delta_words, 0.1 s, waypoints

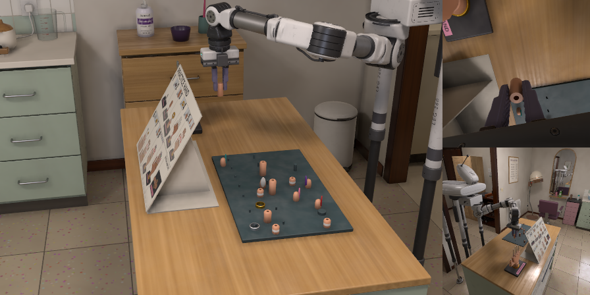R -6 630 1760, 1 100 0, 98 -1 22, 18. Base. Camera 825, 0 43 90, 100 0 0

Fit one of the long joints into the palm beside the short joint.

R left 53 up 41 away 68 ccw 2 tipleft 1 close 18 B500500500
